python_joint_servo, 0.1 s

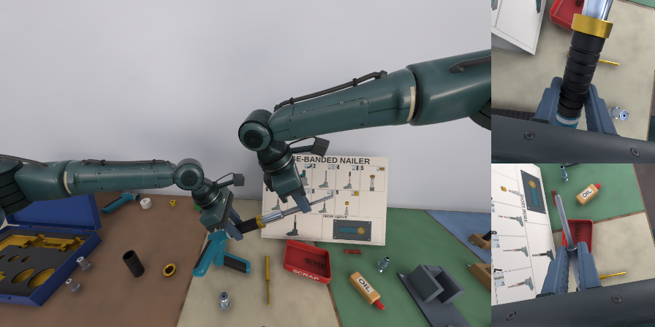R joints 125 8 -116 95 115 -102 -17, 414 -102 254, 1 -54 -84, -100 0 -1, 13. L joints 94 44 -101 113 105 -53 -28, 414 53 144, -1 -52 -85, -100 1 0, 29. Torso joints 334. Base. Camera 120 8 527, 86 8 -50, 9 -100 0
right.servo_j([2.181, 0.147, -2.030, 1.660, 2.001, -1.773, -0.300])
right.gripper.move(0.013)
left.servo_j([1.649, 0.769, -1.755, 1.964, 1.826, -0.928, -0.486])
left.gripper.move(0.029)
torso.move(0.334)
base.move(0.000, 0.000, 0.000)

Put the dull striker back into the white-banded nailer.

right.servo_j([2.173, 0.134, -2.028, 1.653, 2.000, -1.769, -0.291])
right.gripper.move(0.000)
left.servo_j([1.653, 0.768, -1.755, 1.964, 1.830, -0.934, -0.484])
left.gripper.move(0.000)
